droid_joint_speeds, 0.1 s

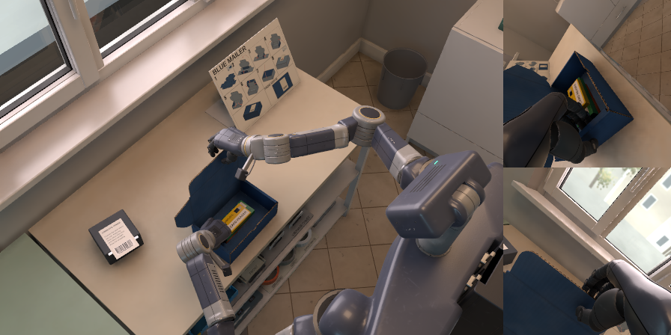R joints 21 78 -75 88 28 -73 60, 635 -31 273, 34 3 -94, 94 9 34, 20, tips 15 29 124, 21 64 125, 5 64 125, -12 65 122, -27 68 109. L joints 41 50 -71 77 75 -67 -72, 539 111 61, 26 0 -97, 0 100 0, 20, tips 15 -30 125, 21 -65 126, 4 -65 125, -12 -65 122, -28 -68 109. Torso joints 540. Base. Camera 34 567 1458, 35 -44 -83, -77 -63 1

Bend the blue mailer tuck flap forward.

[0.00, 0.00, 0.00, 0.00, 0.00, 0.00, 0.00, 0.88, 0.000, 0.013, 0.000, 0.000, -0.014, 0.000, -0.005, -0.014, 0.000, 0.000, -0.017, 0.000, 0.000, -0.014, 0.000, 0.00, 0.00, 0.00, 0.00, 0.00, 0.00, 0.00, 0.88, 0.000, -0.015, 0.000, 0.000, 0.016, 0.000, 0.000, 0.014, 0.000, 0.000, 0.017, 0.000, -0.002, 0.019, 0.000, 0.000, 0.000, 0.000, 0.00]
